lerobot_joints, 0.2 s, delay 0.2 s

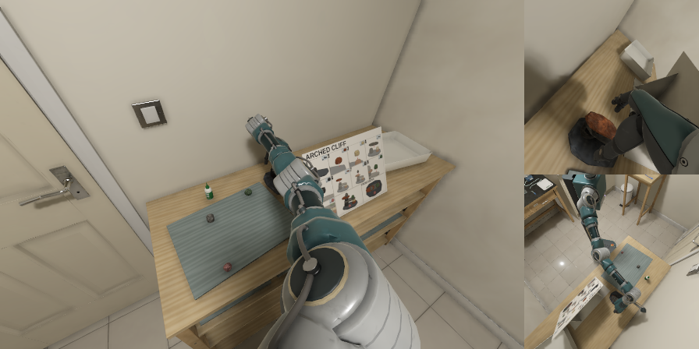R joints 46 54 -10 38 6 -90 85, 438 -730 118, 0 2 -100, -52 -86 -2, 89, tips 15 -8 124, 21 103 125, 6 90 125, -10 40 66, -21 39 59. Torso joints 762. Base. Head -57 41. Camera 99 -78 671, 40 -63 -66, -84 -54 0
{"j1.pos": 46.3, "j2.pos": 53.6, "j3.pos": -10.0, "j4.pos": 37.9, "j5.pos": 6.2, "j6.pos": -90.3, "j7.pos": 85.1, "grip.pos": 93, "thumb_x.pos": 14.7, "thumb_y.pos": -7.7, "thumb_z.pos": 124.1, "index_x.pos": 20.6, "index_y.pos": 103.1, "index_z.pos": 125.0, "middle_x.pos": 5.5, "middle_y.pos": 89.5, "middle_z.pos": 125.5, "ring_x.pos": -9.8, "ring_y.pos": 40.3, "ring_z.pos": 65.9, "little_x.pos": -21.5, "little_y.pos": 38.7, "little_z.pos": 59.5, "t1.pos": 762.1, "forward.pos": 0.0, "left.pos": 0.0, "turn_left.pos": 0.0, "pan.pos": -57.3, "tilt.pos": 41.3}

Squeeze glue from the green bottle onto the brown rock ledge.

{"j1.pos": 46.1, "j2.pos": 53.8, "j3.pos": -9.8, "j4.pos": 38.4, "j5.pos": 6.3, "j6.pos": -90.7, "j7.pos": 85.0, "grip.pos": 100, "thumb_x.pos": 14.5, "thumb_y.pos": -8.3, "thumb_z.pos": 124.3, "index_x.pos": 24.1, "index_y.pos": 100.4, "index_z.pos": 125.7, "middle_x.pos": 6.4, "middle_y.pos": 101.4, "middle_z.pos": 125.6, "ring_x.pos": -9.9, "ring_y.pos": 40.4, "ring_z.pos": 66.0, "little_x.pos": -20.8, "little_y.pos": 38.9, "little_z.pos": 58.6, "t1.pos": 762.1, "forward.pos": 0.1, "left.pos": -0.2, "turn_left.pos": 0.0, "pan.pos": -57.2, "tilt.pos": 41.2}
